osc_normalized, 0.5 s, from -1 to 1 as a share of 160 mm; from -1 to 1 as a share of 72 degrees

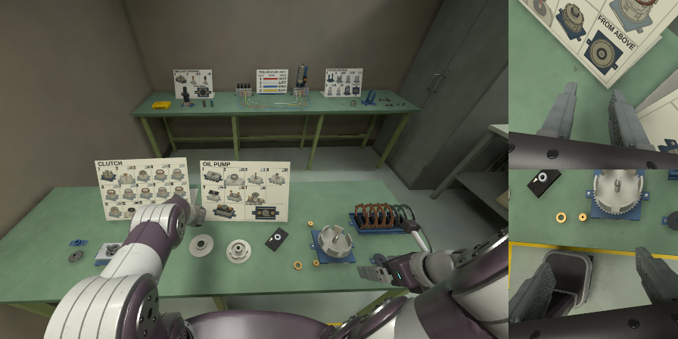R 249 -324 1135, 39 18 -90, 32 -95 -5, 94. L 522 328 953, 51 48 -71, 69 -72 0, 38. Base. Camera 26 3 1667, 75 3 -66, 3 -100 0

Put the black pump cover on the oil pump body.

[-0.002, -0.003, 0.000, 0.000, 0.000, 0.000, -1.00, -0.068, -0.726, -0.001, -0.006, 0.021, -0.256, 0.12, 0.000, 0.000, 0.000]
